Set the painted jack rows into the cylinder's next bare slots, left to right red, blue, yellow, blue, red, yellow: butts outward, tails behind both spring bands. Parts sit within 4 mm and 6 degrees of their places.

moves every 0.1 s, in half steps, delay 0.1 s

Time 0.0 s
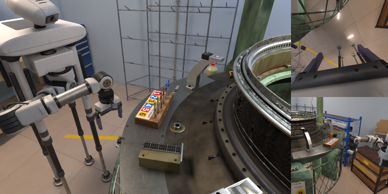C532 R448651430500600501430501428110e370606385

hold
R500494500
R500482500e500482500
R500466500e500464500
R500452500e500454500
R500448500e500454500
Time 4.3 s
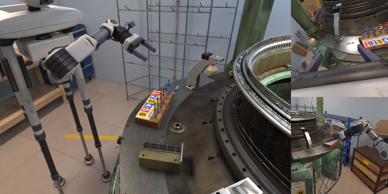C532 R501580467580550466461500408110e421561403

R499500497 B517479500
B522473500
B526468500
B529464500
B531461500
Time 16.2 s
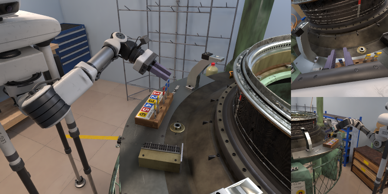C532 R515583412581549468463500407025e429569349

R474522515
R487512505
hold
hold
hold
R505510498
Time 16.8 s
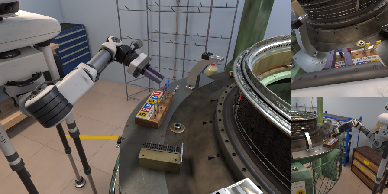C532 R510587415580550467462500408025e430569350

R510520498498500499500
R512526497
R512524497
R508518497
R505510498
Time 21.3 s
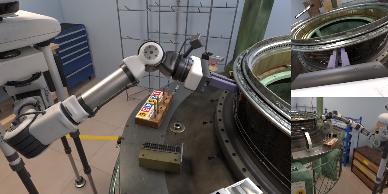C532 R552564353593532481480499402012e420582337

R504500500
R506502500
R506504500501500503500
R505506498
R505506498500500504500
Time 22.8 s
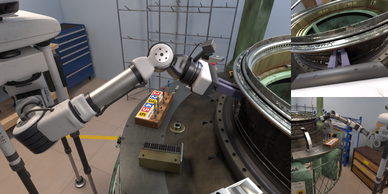C532 R556569353589541481480499402012e424581340

hold
hold
R500500500500500500513
hold
hold
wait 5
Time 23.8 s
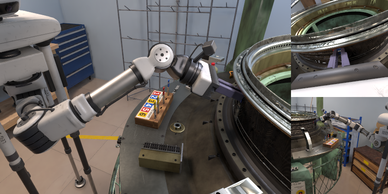C532 R556570353589541481480499402012e424581340

hold
hold
R497500501
R483500504
R462500508e475510481
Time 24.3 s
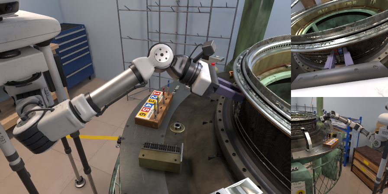C532 R556570353589541481480499402025e424581340

R437504515502500501500
R419508527501502503500
R412514539500506504500
R412518550502510505500
R415524553504512506500
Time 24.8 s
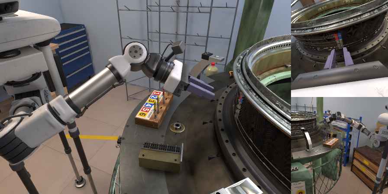C532 R537571360588542478477499403025e413582334

R416524556503512508500e474486494
R416524556503512508500e480486496
R416526556501512507500e483482499
R415528553501512507500e483480499
R415534551501510507500e486486498
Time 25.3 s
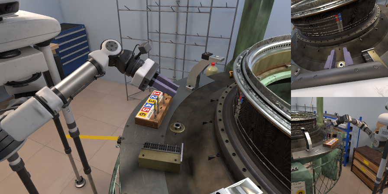C532 R515577375583547470466500406025e405578332

R426536542502506505500
R438540533503504503500
R455534520
R470524514
R486512507
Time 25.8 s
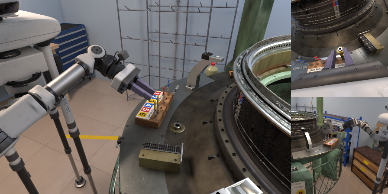C532 R498586384580550467462500407025e401577330

hold
hold
hold
R505510498498500499500
R509520495
R511526494
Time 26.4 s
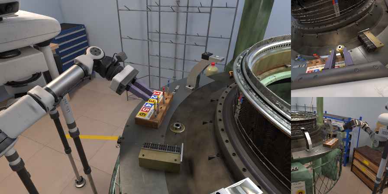C532 R498587384580550467462500407025e401577330

R509524493498500499500
R507516494
R506510496
hold
hold
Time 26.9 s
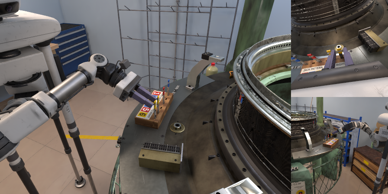C532 R500593383581549466462499407025e401579330

R500500500500500500476
hold
hold
hold
hold
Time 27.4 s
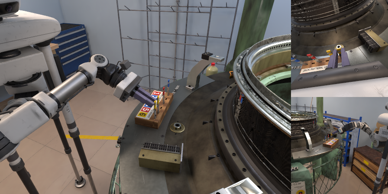C532 R500593383581549467462499407012e401579330

hold
R500498500
R500482500e505496504
R500458500e504488506
R505430498e501474507
R515412491499498497500e502468512
R540420471498494495500e500486504
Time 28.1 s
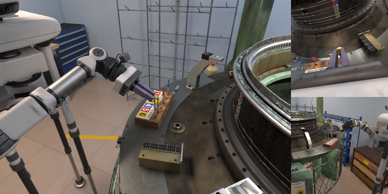C532 R501584382580549467462499407012e402577331

R566440452498490490500
R583460437497486488500
R586472434497486486500
R589476433497486486500e514538493
R589476433497486488500e523540497
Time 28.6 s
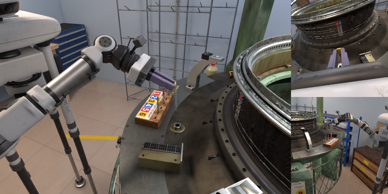C532 R515570371586543472470499405012e402578330

R591480434497486488500e529530504
R592482441497486488500e534524508
R586482452498490490500e539512515
R578488464499494493500e544508519
R560494477500496496500
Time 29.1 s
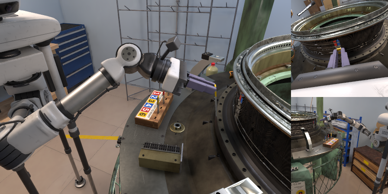C532 R541564353593533483482499402012e411584332

R537498490
R519498497
R509498499
hold
hold
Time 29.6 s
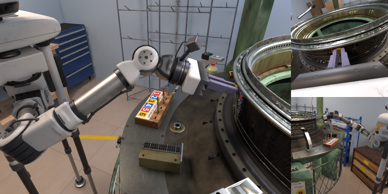C532 R550563350594531485484499401012e417584335

hold
R502500501
R506502500
R509502499498500499500
R509502499
R507500499
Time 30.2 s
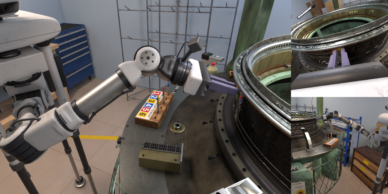C532 R551564350594531484484499401012e418585335

R507500499
R505500498
R504502500
R506502500501502503500
R507504499
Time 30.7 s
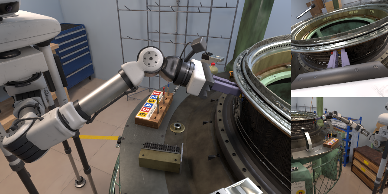C532 R553564349594531484484499401012e419584336

R507506499500500504500
R507508499
R506508500500500504500
R504508500500500504500
R505508498500500504500
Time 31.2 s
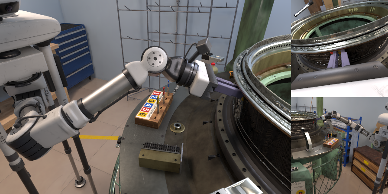C532 R554565349593534484483499401012e421584337

R505510498500500504500
R504510500500500504500
R503510499500500504500
R503510499500500504500
R503510499501500503500
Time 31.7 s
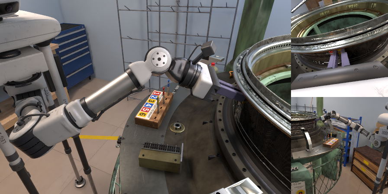C532 R555568349591538484484498401012e422583338

R500508500501500503500
hold
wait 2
R500500500500500500513
hold
hold
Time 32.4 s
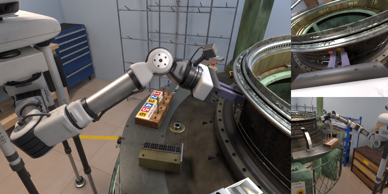C532 R556570349590540484484499401012e422583338

hold
hold
hold
R490500502
R474500504
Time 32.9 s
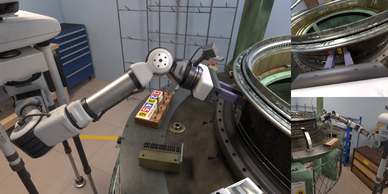C532 R556570349590540484484499401025e422583338

R453500515
R432504532500502500500e456502475
R431508555501506503500e467502482
R446512577502508505500e488488497
R461514592502508505500e507478509
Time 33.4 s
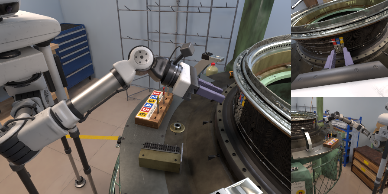C532 R544570354590540483482499402025e414584334

R466518596502508505500e519476517
R468516595502510505500e527474522
R468514595500510504500e532472527
R468516597500508504500e535474530
R466516596502508505500
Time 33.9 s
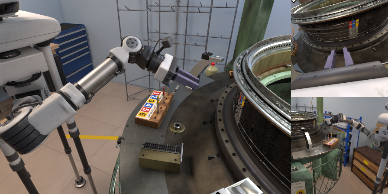C532 R533574381586544476473499404025e419577338

R467516594502510505500
R468514595502510505500
R467518594502508505500e548476551
R461524592502508505500e546482550
R456528579501508503500e538486544
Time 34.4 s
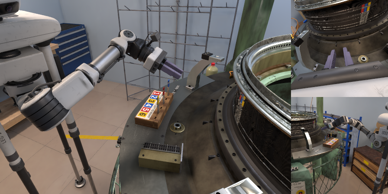C532 R525578407582548470466500406025e430570349

R453534560e526494531
R458534539501502503500
R467528521
R481518509
hold
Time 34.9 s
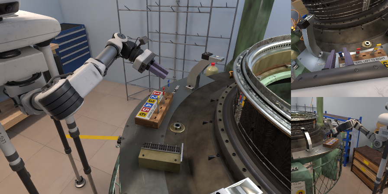C532 R515585421580550467462500407025e436568356

R499502502
hold
hold
R505510498
R510520498498500499500
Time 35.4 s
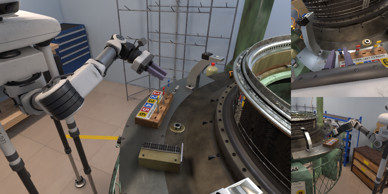C532 R513587422580550467462500407025e436568356

R512524497
R512522498
R507516499
R504512500
R503506499
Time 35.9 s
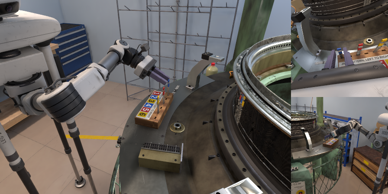C532 R516592421580550467462499408025e437570356

hold
hold
R500500500500500500476
hold
hold
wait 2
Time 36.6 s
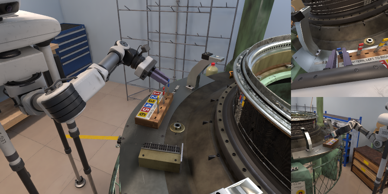C532 R516593421580550467462499408012e437570356

hold
R500496500
R500480500
R500458500e498488506
R502430494e490478502
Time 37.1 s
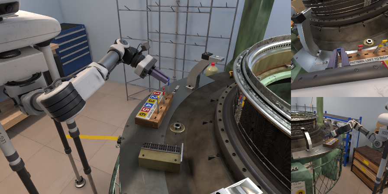C532 R516590421580550467462499407012e437570356

R506412481499498497500e480472496
R517424451498496495500e464486472
R527448420499492493500e453510447
R534468399499490493500e445528435
R535480396498488490500e443536435
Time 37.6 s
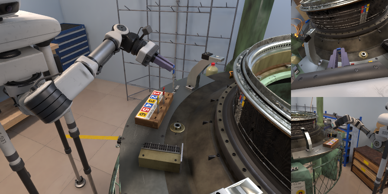C532 R520573409583547470466500406012e430566351

R535484396498488490500e445544440
R535484396498490490500
R535486396497490492500
R535484396497490492500
R535484396499488491500e463540469
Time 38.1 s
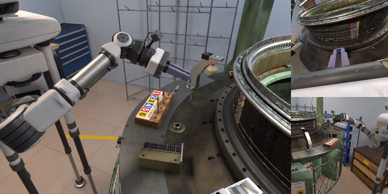C532 R529569380589540478476499403012e416576337

R535484396499488491500e472542475
R539486397498490490500e482540481
R546484402497492492500
R554486419499492493500
R556488439500494496500
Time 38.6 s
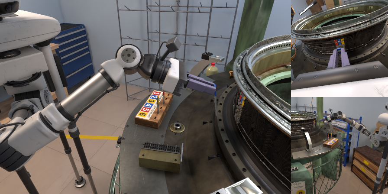C532 R540565353593533486485499401012e410586331

R548492464499496497500
R535496484
R519498497
R506498500
R502500501
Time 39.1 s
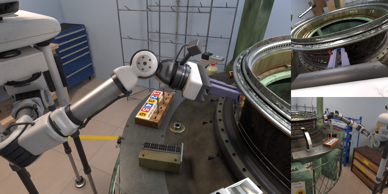C532 R549564346594531488488499401012e415586334

hold
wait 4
R504500502
R508500501502500501500
R511500500
R509500499
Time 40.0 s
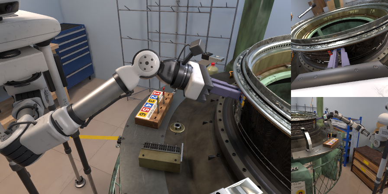C532 R550564346594532488488500401012e416586334

R505502498
R505500498
R504500500
R506500502
R506504500499500502500
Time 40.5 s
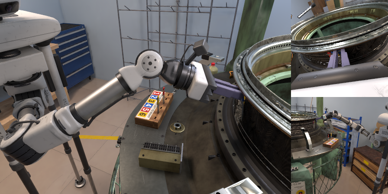C532 R552564346594532488488500401012e418585335

R507506499501500503500
R507508499500500504500
R507508499500500504500
R507508499500500504500
R505510498500500504500
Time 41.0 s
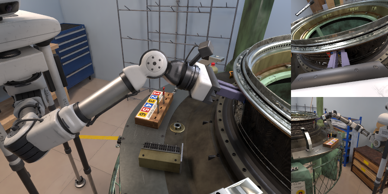C532 R554566346593535488488500401012e419585336

R505510498500500504500
R504510500500500504500
R504510500500500504500
R503510499500500504500
R502510501e504506502
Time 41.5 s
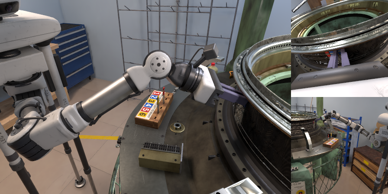C532 R555568345591539489488499401012e421584337

R500508500501500503500e504506502
R500506500e502502501
Re500500500
hold
hold
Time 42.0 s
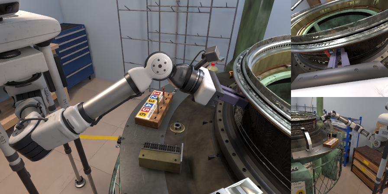C532 R555570345591541489488500401012e421585338

R500500500500500500513
hold
hold
hold
R489500500
R471500503
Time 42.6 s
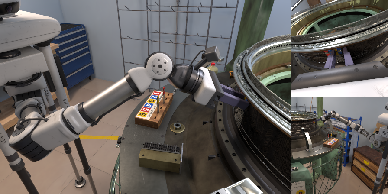C532 R555570345591541489488500401025e421585337

R449502513500502500500
R428506532501504503500
R425510555500506504500e455496479
R435514577500510504500e478492491
R447518590502512505500
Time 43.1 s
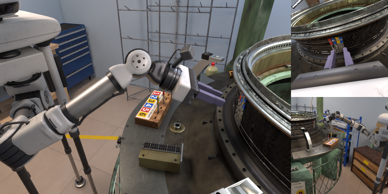C532 R541571352590541486485500401025e411585332

R451518595502512505500
R451518595502512505500
R451516595502512505500e522470520
R454518593501512507500e530468526
R454518593500512506500e537466531
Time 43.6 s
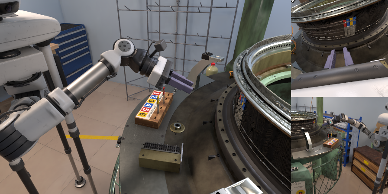C532 R528575377586545477474501403025e413579334

R450518592500514504500e536464533
R447522588502512505500e538466538
R446530577502510505500e534476534
R444536561500506504500e525486524
R452536543501504503500
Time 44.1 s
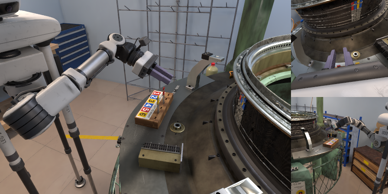C532 R514580401581549468464500407025e422570343

R464530524
R478520510
hold
hold
hold
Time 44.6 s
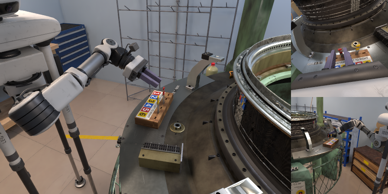C532 R506587407580550467462500408025e424570344

R507510499498500499500
R512522497
R513526495498500499500
R511522494
R508516497
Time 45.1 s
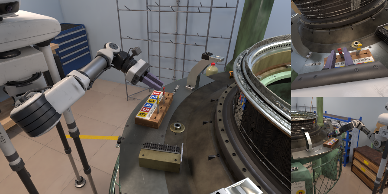C532 R508590406580549466462499408025e424571344

R505512498
R504506500
hold
hold
R500500500500500500476
hold
